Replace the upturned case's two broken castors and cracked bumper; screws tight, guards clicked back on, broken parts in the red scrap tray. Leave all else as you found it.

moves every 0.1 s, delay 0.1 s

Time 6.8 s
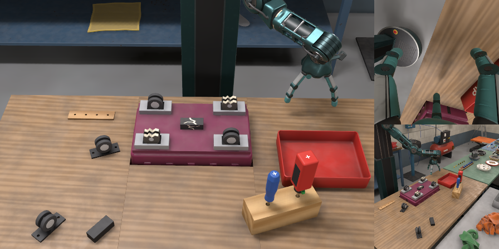C546 R597759538500600500488500401148t500416653i573542653m427542653e553691571

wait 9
R500500499
R500500495497497498500t500506500i495497500m505497500
R501500490494493496500t500512500i490494500m510494500
R501500485491490494500t500511500i490494500m510494500
R500499480489488493500t500509500i491495500m509495500
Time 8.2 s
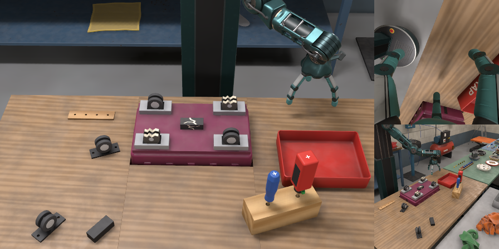C546 R597759536503600496492496400138t500422653i567539653m433539653e553691571

R498499479488486493500t500506500i491495500m509495500
R497499479488486493500t500505500i491495500m509495500
R495498480488486494500t500505500i491495500m509495500
R493497481488485497500t500507500i491495500m509495500
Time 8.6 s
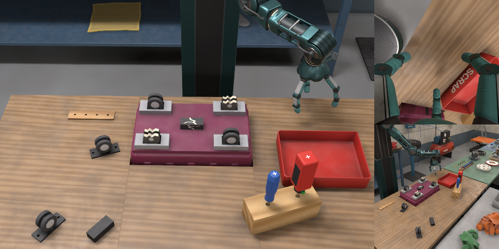C546 R597759527515597481510480403114t500433653i556532653m444532653e550694573

R492497484489484501500t500508500i490494500m510494500
R492497486490484503500t500508500i496498500m504498500
R491497488490484505500t500508500i496498500m504498500
R490496488490484505500t500508500i497498500m503498500
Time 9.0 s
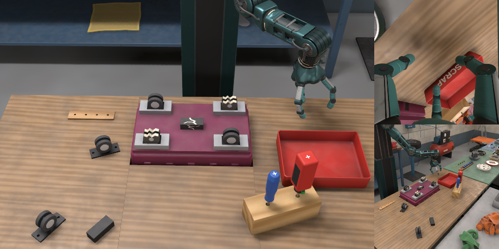C546 R594757520522593471532465412092t500442653i545526653m455526653e548696574

R488495488490484505500t500501500i493496499m507496499
R486495488490484505500t500519497i471483492m529483492
R485495489490484505500t500503500i501500500m499500500
R484494490490484505500
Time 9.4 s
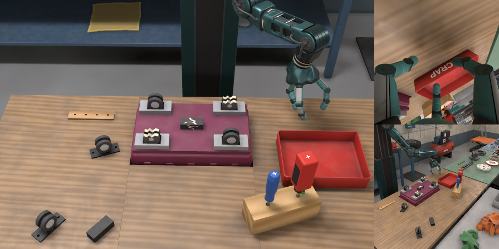C546 R589755514524590463554456428069t500451653i535520651m465520651e546698576

R484494491490484505500
R484494492490484506500
R483494493493484507500i502501500m498501500
R483494493497484509500
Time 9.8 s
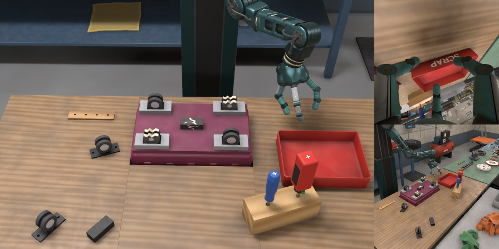C546 R583753510527586456572452450081t500451653i542524653m458524653e542702580

R482494494499483510500
R482493495499483511500
R482493496499484511500
R481492498500484511500
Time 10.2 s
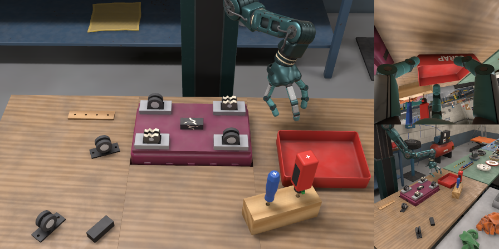C546 R575750508525588460588462472081t500451653i543525653m458525653e540703580

R480492499500484511500
R482493499500485511500
R489496500500490507500
R496499500
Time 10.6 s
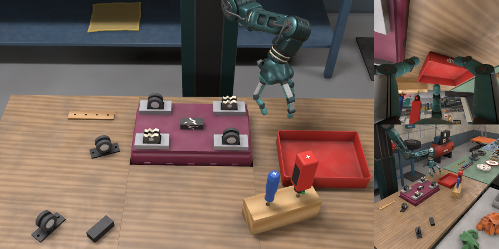C546 R567747507520592465597477494081t500451653i543525653m457525653e538704580

hold
hold
R492497500499493504500
R484494501499486509500
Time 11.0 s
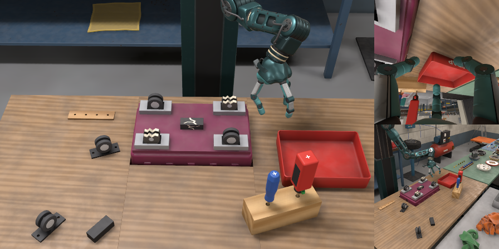C546 R566747507519592466598479497081t500451653i543525653m457525653e538704581

R480493502500484511500
R480494503500484511500
R480495504502483509500
R481495504504482507500
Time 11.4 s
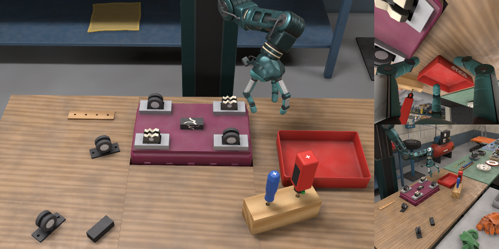C546 R558744508513594469598493519081t500451653i543525653m457525653e535706583

R481495504505482506500
R480496505505482505500
R480496507506482505500
R481497508506482506500
